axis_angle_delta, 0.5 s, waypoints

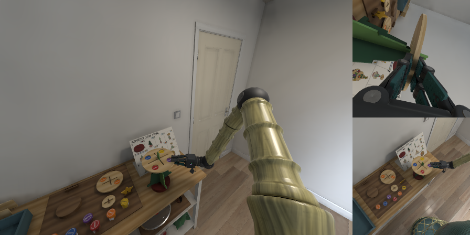R 687 -321 239, 53 85 2, -1 -2 100, 9. Camera 132 -45 827, 81 -43 -40, -47 -88 0

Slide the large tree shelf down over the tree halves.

position: 0.1 0.1 -4.0; rotation: 0.83 -0.56 0.02 0.2; gripper: 0.0
